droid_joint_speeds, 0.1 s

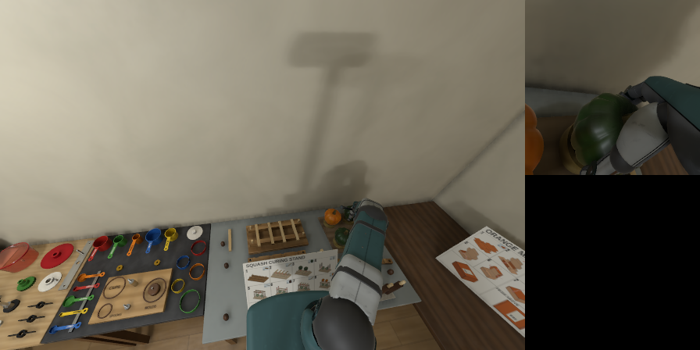R joints 40 89 49 1 1, 633 -455 86, 5 -4 -100, 76 -64 6, 94, tips 16 -5 124, 21 106 123, 4 102 125. Torso joints 936. Base. Camera 23 166 1033, 73 -6 -68, -8 -100 0

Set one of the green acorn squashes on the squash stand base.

[0.00, -0.02, 0.03, -0.01, 0.00, 0.19, 0.000, 0.000, 0.000, 0.000, 0.000, 0.000, 0.000, 0.000, 0.000, 0.000, 0.000, 0.000, 0.00]
